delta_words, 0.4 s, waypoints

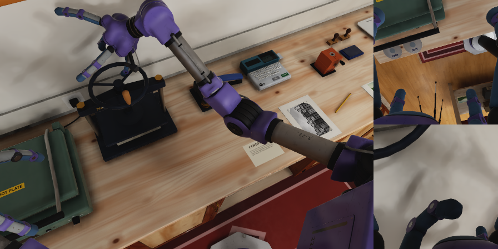R -313 578 637, -85 51 12, -51 -86 8, 195, tips 0 -136 163, 140 0 161, 0 140 161, 26 0 113. L -406 533 130, 3 100 8, 58 -8 81, 195, tips 0 110 179, 110 0 179, 0 -110 179, -110 0 179. Camera 979, 0 86 51, 100 0 0

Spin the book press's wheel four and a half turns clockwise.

R right 39 down 4 near 80 tipaway 1 ccw 1 tipright 1t500490492i500500500m500501500r500500500 L right 0 tipaway 0
